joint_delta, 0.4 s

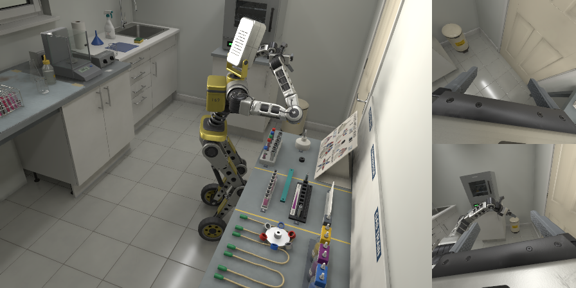R joints 88 23 -37 129 -107 60 35, 296 68 1305, 28 96 -7, 96 -27 8, 110. L joints -13 85 41 118 -113 85 43, 435 473 1093, 65 26 -71, 37 -93 0, 110. Torso joints 369. Base. Camera -87 -1803 1886, 2 84 -55, 100 2 6

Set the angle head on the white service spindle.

R501498499500498500501500 L502495503500500502495500 B509500423
